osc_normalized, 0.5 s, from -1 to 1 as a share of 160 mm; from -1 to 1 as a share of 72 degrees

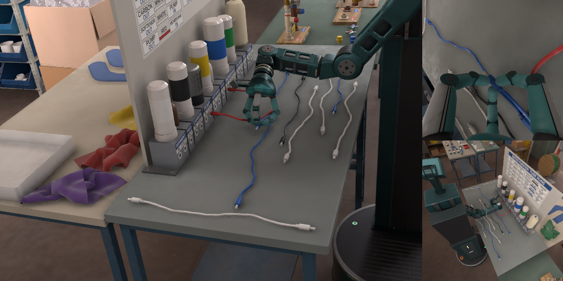R 258 -452 35, 57 4 -82, -82 -7 -57, 14, tips 0 -15 138, 13 8 138, -13 8 139. Base. Camera 1656 18 850, -79 -36 -50, -35 93 -12

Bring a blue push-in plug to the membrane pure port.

[0.000, -0.001, 0.008, 0.000, 0.000, 0.000, 1.00, 0.000, 0.010, -0.013, -0.013, -0.007, -0.017, 0.019, -0.013, -0.023, 0.000, 0.000, 0.000]
